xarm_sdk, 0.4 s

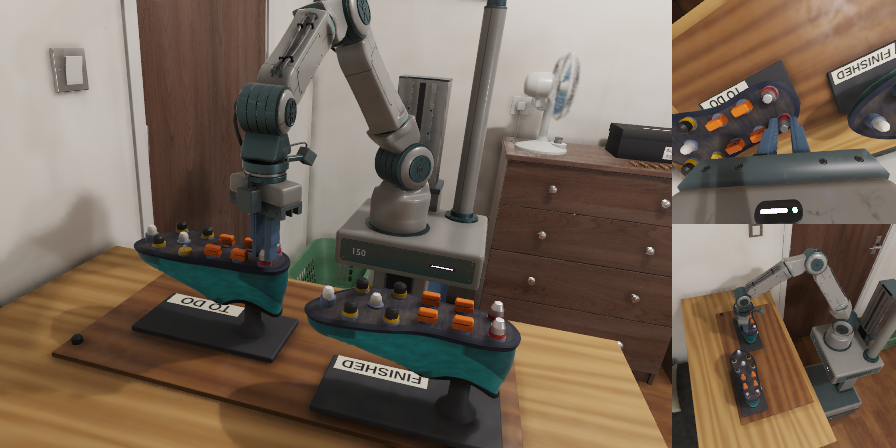R 564 -127 1012, -1 -1 -100, 32 95 -1, 16. Base. Camera 1203 183 1334, -89 -27 -36, -31 95 6
arm.set_servo_cartesian([563.6, -127.2, 1011.8, -179.5, -0.4, 161.5])
arm.set_gripper_position(126)
base.move(0.0, 0.0, 0.0)

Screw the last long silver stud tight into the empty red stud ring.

arm.set_servo_cartesian([563.6, -127.0, 1011.7, -179.5, -0.4, 142.8])
arm.set_gripper_position(2)
base.move(-0.1, 0.0, 0.0)
